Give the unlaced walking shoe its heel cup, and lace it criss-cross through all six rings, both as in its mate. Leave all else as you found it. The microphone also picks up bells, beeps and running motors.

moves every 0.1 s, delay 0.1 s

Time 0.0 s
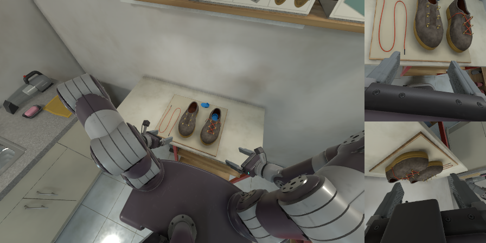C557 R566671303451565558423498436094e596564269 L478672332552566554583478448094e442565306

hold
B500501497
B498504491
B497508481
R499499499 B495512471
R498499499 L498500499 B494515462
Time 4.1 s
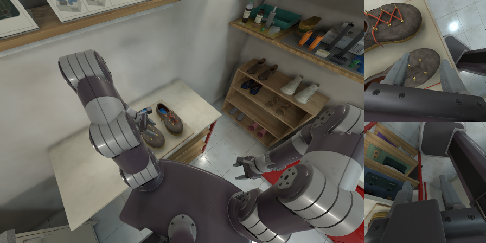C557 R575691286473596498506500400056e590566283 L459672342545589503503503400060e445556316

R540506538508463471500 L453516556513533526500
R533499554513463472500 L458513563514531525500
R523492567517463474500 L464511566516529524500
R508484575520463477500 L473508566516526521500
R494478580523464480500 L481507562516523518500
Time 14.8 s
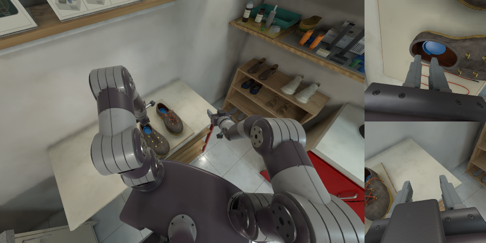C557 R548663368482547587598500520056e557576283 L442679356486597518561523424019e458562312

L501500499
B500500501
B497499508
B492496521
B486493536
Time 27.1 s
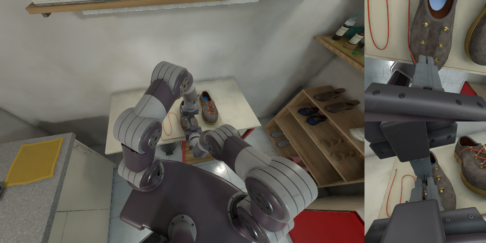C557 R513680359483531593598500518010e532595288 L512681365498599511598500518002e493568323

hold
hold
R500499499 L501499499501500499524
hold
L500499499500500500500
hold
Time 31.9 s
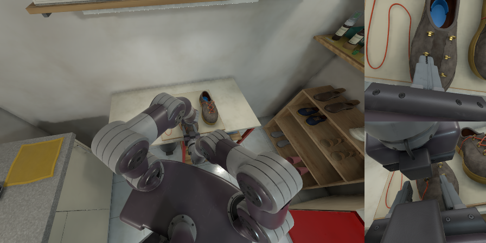C557 R512687354482530594598500519056e529603288 L509691368490587549598501518002e491583309

R501491513 L499493509504500500500
R501490516 L498492511498500499500
R500490517 L498492512491500499500
R499491517 L498492512484500498500
R498493519 L499493513480500497500
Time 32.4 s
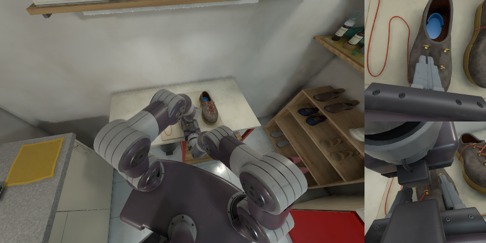C557 R512683362482531594598500518056e531600290 L508688374491588547598500518002e491582311

R497496521 L499493515479499496500
R497498521 L499493515480500496500
R496499519 L500493512483500496500e495500527
R496499515 L502493507488501496500e494506514
R497497511 L503494502
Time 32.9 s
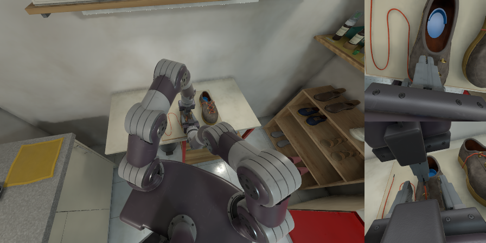C558 R509682372482531594598500518056e531600293 L507684379497599513598501519002e493572332

R499497506
hold
L501499500
R501500499
hold
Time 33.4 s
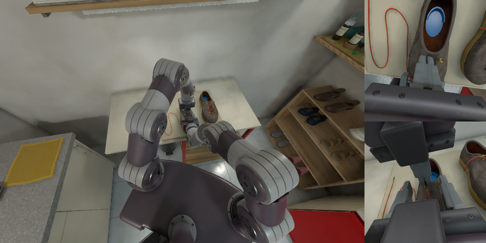C557 R509682375482531594598500518056e531601295 L508684380498599511598500518002e492572334

R500499499500500500460
R499499499500500500460
R499499499500500500469
hold
hold
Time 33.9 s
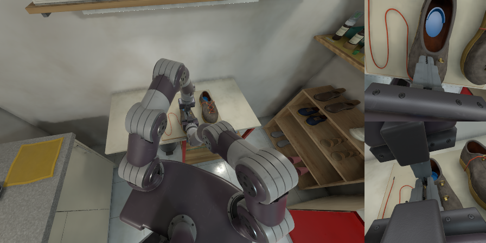C557 R509682375482531594598500518010e531601295 L508684381498599511598500518002e492572334

R501499499500500500490
hold
hold
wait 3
L501499499500500500524
hold
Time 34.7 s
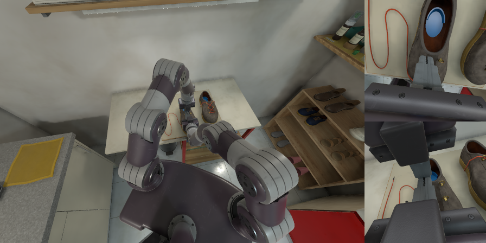C557 R509682375483531593598500518002e531601295 L508684381498599511598500518005e492572334

hold
hold
R502500497 L502499498
R507501493 L507500497
R515503489 L514501495
R522505485 L521502494
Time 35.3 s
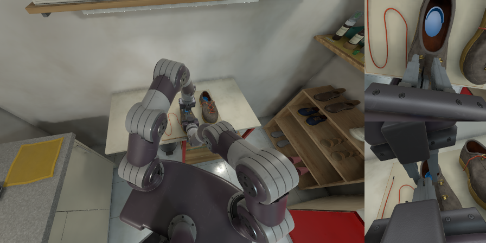C557 R510682374482531593598500518002e532601295 L509684380498599511598500518026e493572334

R522507485 L522504494
R517510488 L516508495
R510511493 L508510497
R504510497 L502509498
R500507498 L500505499
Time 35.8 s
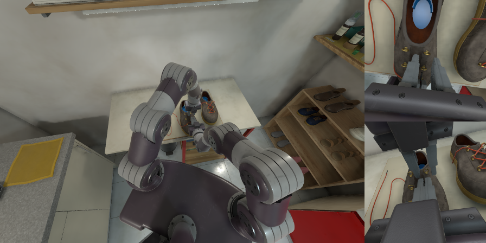C557 R518687369482531593598500518002e536603295 L517687379498599511598500518026e498576334

hold
hold
hold
R501501500501500500500 L500500499502499501485
R501502503502500500500 L500501499504499501500
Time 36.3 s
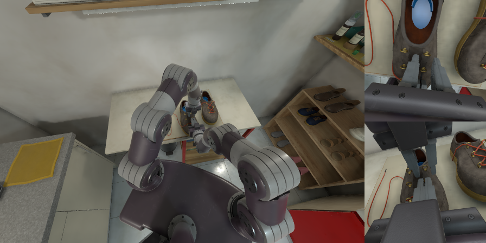C557 R519689368482531594598500518002e536605295 L517689378498599511598500518026e498577334

R500501506505500501500 L500502499505500501500
R500500509507500502500 L500502498506500501500
R500501511507500501500 L501502499506500501500
R499501509506500501500 L501502500505500501500
L501502499
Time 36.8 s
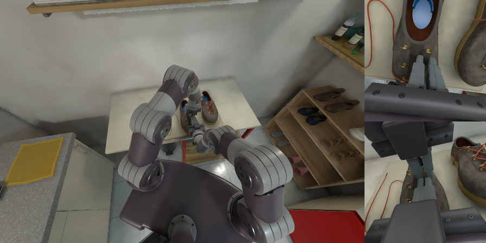C557 R519689371482523596598500519002e536610297 L517690379496598520598500519011e500577333

L501502499500500500489
R499502507501500500500
hold
hold
hold
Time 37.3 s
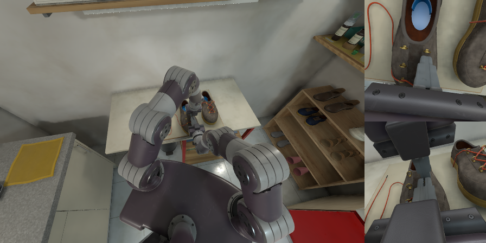C557 R519689372482519596598500519002e536612297 L518690380496597524598500519000e500577332

hold
hold
R500501504498500500500 L499502499497500500526
R500500502496499499500 L499501499495499500500
R501499499495499499500 L499499501493499499500
R502498495494499499500 L500496502493499498500
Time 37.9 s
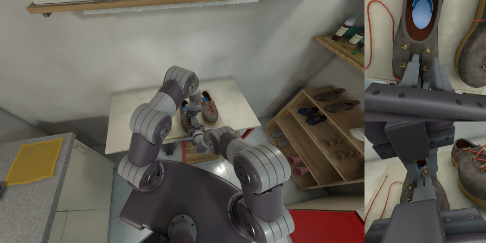C557 R519689371481522596598500519003e537610297 L518690379495598520598501519026e500577333

R503497492494500499500 L500496501494500498500
R503497491495500499500 L500496499495500499500
L500497499
hold
R500499499
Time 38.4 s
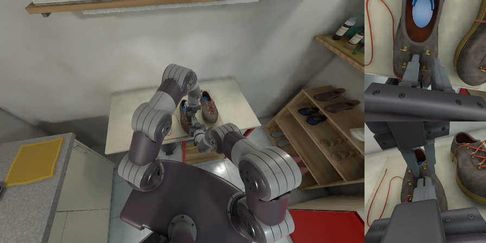C557 R519688369481531593598500520003e537604295 L517689379498599510598500520026e498577335

R500499499
hold
hold
R500499500495500499500 L500500499502500500485
R500499502490500498500 L500501499504500501500
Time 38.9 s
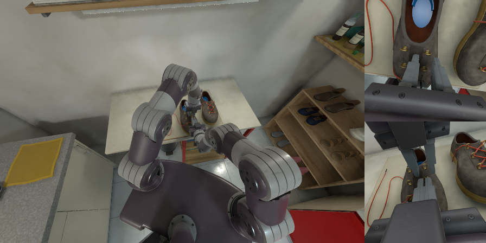C557 R519688368481531593598500520003e537604295 L517689380498599510598500520026e498578335

R500498504487499497500 L500502499506499502500
R500499504486499497500 L501502500507499501500
R499499505491500498500 L501502500506500501500
R499500505 L500501499505500501500
R498502505504500501500 L500500499
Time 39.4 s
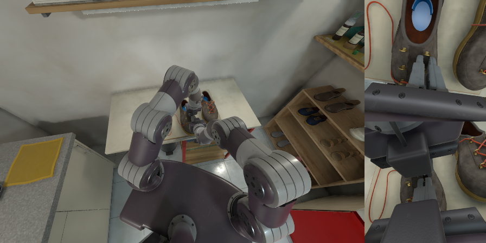C557 R519688371482549585598500520003e538596296 L517690380495598520598500521011e500578333

R498501506509500502500
R499501504514500503500
R500500503517500503500
R500500501516500503500
R500500500513500503500
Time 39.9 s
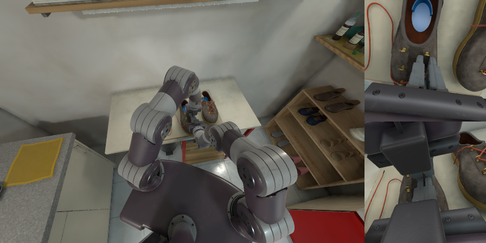C557 R518689374481530593598500520003e537605297 L517690380495597522598500521011e500578332

R500500499508499502500
R500499498
R500499498500500500500
hold
R500499499
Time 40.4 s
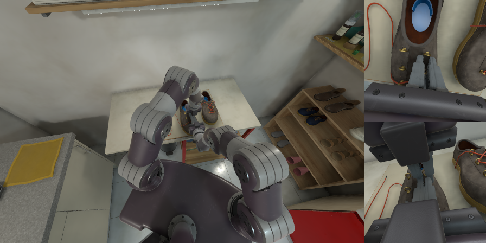C557 R518690374479521596598500521003e537612298 L517690380495597522598500521011e500578332

L500499499500500500489
hold
hold
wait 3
R500499499500500500510
R500499499500500500507
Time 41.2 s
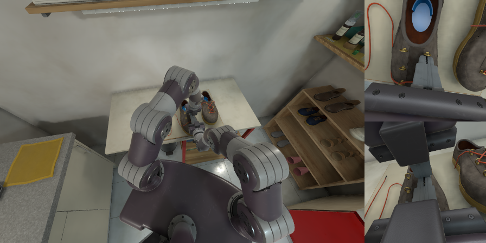C557 R518689375480521596598500521003e537612298 L517690380495597522598500521002e500578332

hold
hold
R501498496
R501496492499500500500 L500499498501500500500
R502494487497500499540 L500498498505500501500
